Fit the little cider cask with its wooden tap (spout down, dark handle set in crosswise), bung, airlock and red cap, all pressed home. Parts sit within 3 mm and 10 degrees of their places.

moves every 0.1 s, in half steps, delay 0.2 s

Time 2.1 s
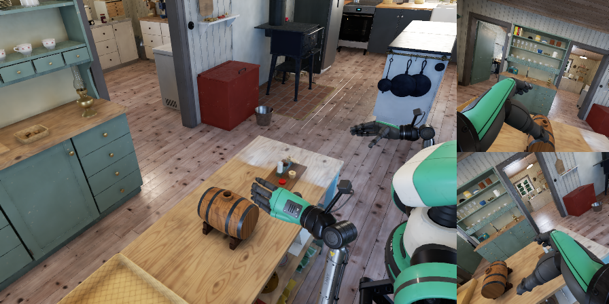C533 R627649511409536479474492596096t515488623i521606624m504606625r487607622l472604602e684711461 L528630413488542590591541492096t515512623i521394624m504394625r487393622l472396602e549699334

hold
B500499500
B500496499
B500491498
B500486497
B499481497
B499477496
B499474495
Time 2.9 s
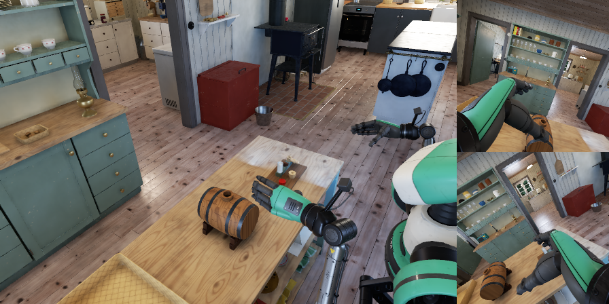C533 R629648513409536479475491596096t515488623i521606624m504606625r487607622l472604602e685711464 L529630416489542590591541492096t515512623i521394624m504394625r487393622l472396602e551699337

B500470494
B499466494
B499462493
B499459492
B499455491
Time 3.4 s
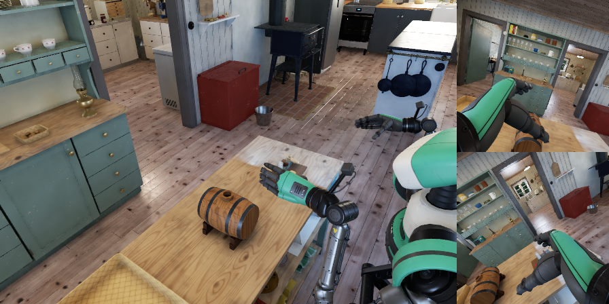C533 R638648527409536481477491597096t515488623i521606624m504606625r487607622l472604602e694711477 L536630431491542590591541490096t515512623i521394624m504394625r487393622l472396602e556699353

B498452491
B498450491
B499448490
B499446489
B498444489
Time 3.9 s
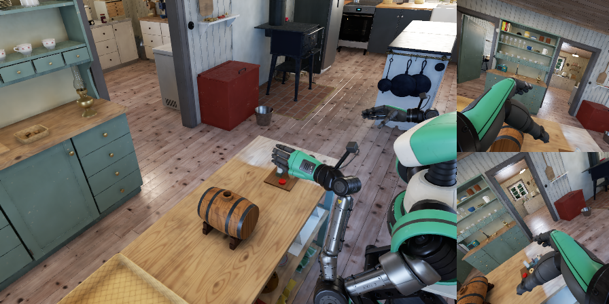C533 R654649550408536484480492598096t515488623i521606624m504606625r487607622l472604602e707711497 L549630457493542590590541487096t515512623i521394624m504394625r487393622l472396602e566699378

B498443490
B498442489
B498442489
B498442489
B499441489
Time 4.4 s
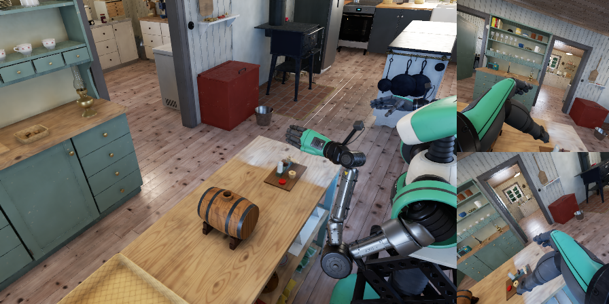C533 R674649577408536488484492598096t515488623i521606624m504606625r487607622l472604602e725711522 L566630489497542590590541483096t515512623i521394624m504394625r487393622l472396602e579699408

B499441489
B498443489
B498444489
B498445490
B499447490
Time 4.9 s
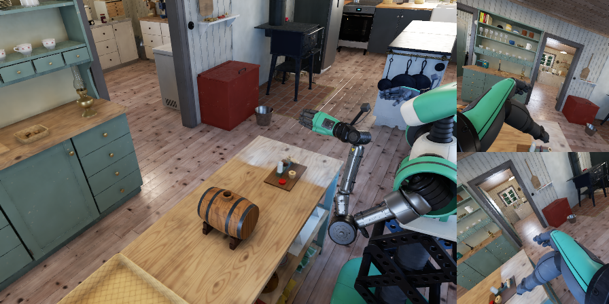C533 R696649604407536492488492599096t515488623i521606624m504606625r487607622l472604602e745711546 L584630521501543590589541480096t515512623i521394624m504394625r487393622l472396602e595699439

B499450490
B499452491
B499455492
R500498497 B499458492
B498461492
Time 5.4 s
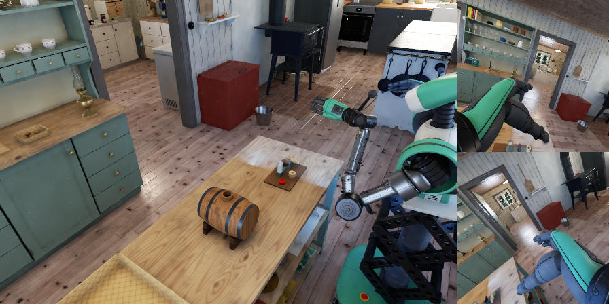C533 R716649627407536495492492599096t515488623i521606624m504606625r487607622l472604602e764711568 L602630548504543590588541476096t515512623i521394624m504394625r487393622l472396602e609699466

B499464493
B499468494
B499472495
B499477496
B500481496
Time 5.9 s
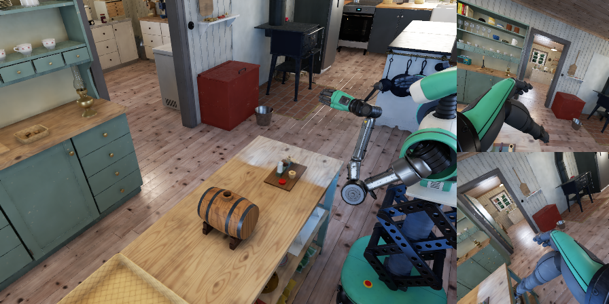C533 R732649643407536498494492599096t515488623i521606624m504606625r487607622l472604602e778711583 L615630568507543590587541474096t515512623i521394624m504394625r487393622l472396602e620699486

B500485497
B500489498
B500494499
hold
B500498502
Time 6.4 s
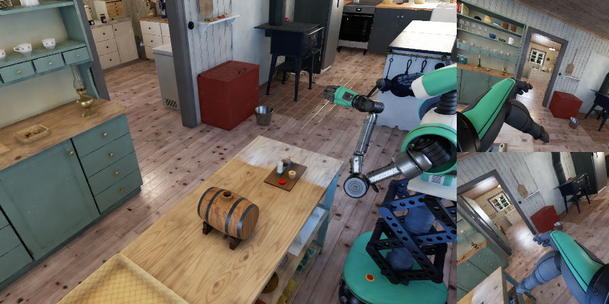C533 R740649651407536499496492600096t515488623i521606624m504606625r487607622l472604602e784711590 L622630577508543590587541473096t515512623i521394624m504394625r487393622l472396602e626699495

B500495505
B500491507
B500488510
B500485512
B501482515
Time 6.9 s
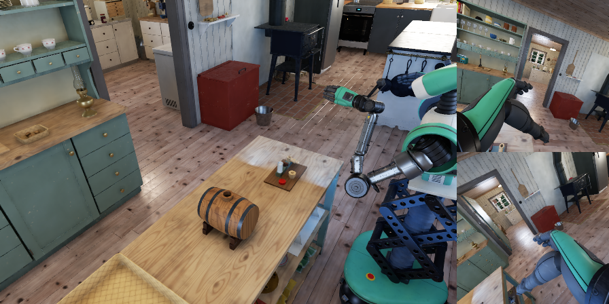C533 R739648652407536498494491599096t515488623i521606624m504606625r487607622l472604602e785711593 L622630577507542590587541474096t515512623i521394624m504394625r487393622l472396602e628699496

B501480518
B501477521
B501474522
B501470524
B501468527
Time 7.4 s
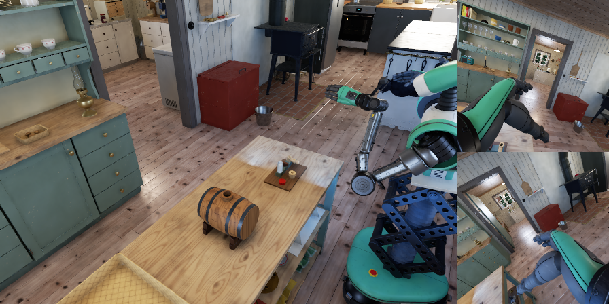C533 R737648662407536492488492599096t515488623i521606624m504606625r487607622l472604602e786711605 L625630579501542591589541479096t515512623i521394624m504394625r487393622l472396602e635699498

B501465530
B502463532
B502460534
B502458536
B502456538
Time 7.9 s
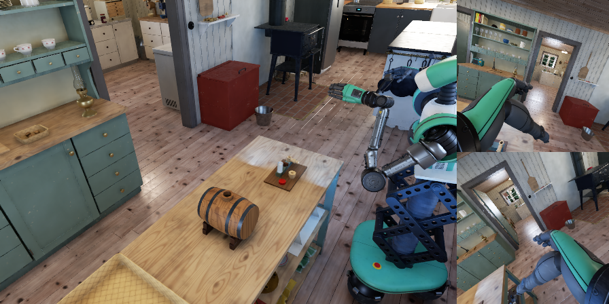C533 R732648678408536482478491597096t515488623i521606624m504606625r487607622l472604602e787711626 L629630584492542590590541489096t515512623i521394624m504394625r487393622l472396602e648699505

B503454539
B503452541
B503450543
B503448545
B503446546
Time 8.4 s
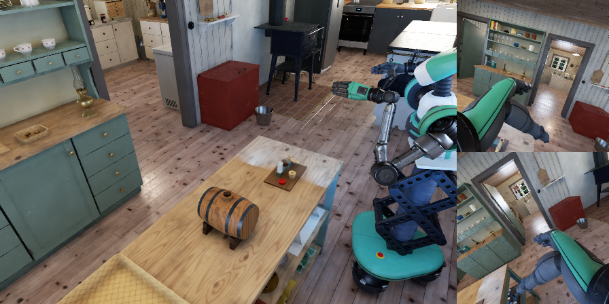C533 R722648699412536469464491593096t515488623i521606624m504606625r487607622l472604602e783711656 L634630591479542588591541502096t515512623i521394624m504394625r487393622l472396602e663699515

B503445547
B503444548
B503443549
B504441550
B504440551
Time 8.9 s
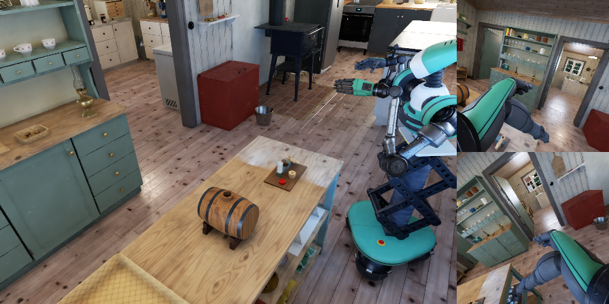C533 R706648722419536454448492585096t515488623i521606624m504606625r487607622l472604602e774711690 L638630600464542583589541518096t515512623i521394624m504394625r487393622l472396602e681699530

B504440551
B504440552
B504439552
B504439552
B504439552
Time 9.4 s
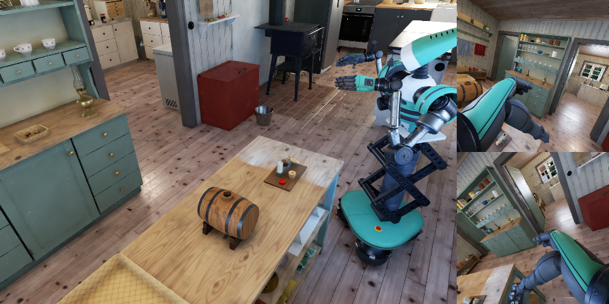C533 R683649744429536439433492574096t515488623i521606624m504606625r487607622l472604602e757711725 L641630611448543574584541535096t515512623i521394624m504394625r487393622l472396602e696699551

B504438553
B504438553
B504439552
B503441551
B503441550
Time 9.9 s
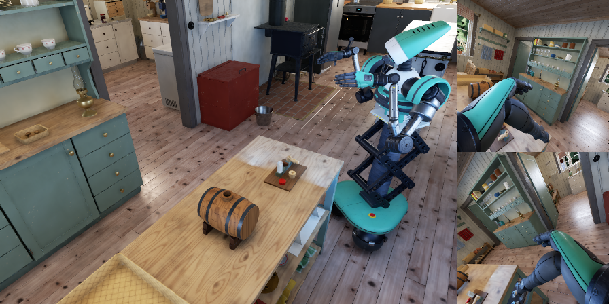C533 R657648761443536427420492559096t515488623i521606624m504606625r487607622l472604602e732711758 L641630622435542563576541551096t515512623i521394624m504394625r487393622l472396602e707699574

B504442550
B504442549
L497500500 B503444548
B503445547
B503446546
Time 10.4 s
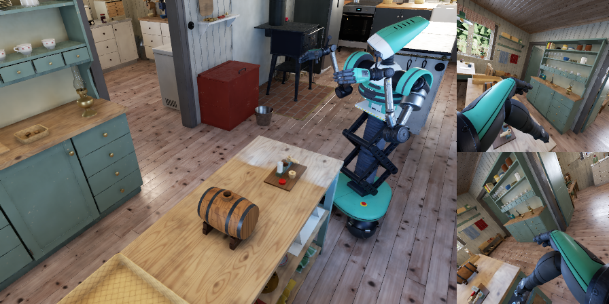C533 R628648772458536417410492542096t515488623i521606624m504606625r487607622l472604602e703711783 L639630633424542549564541564096t515512623i521394624m504394625r487393622l472396602e713699599

B503448545
B503450543
B503452541
B502454539
B502456538
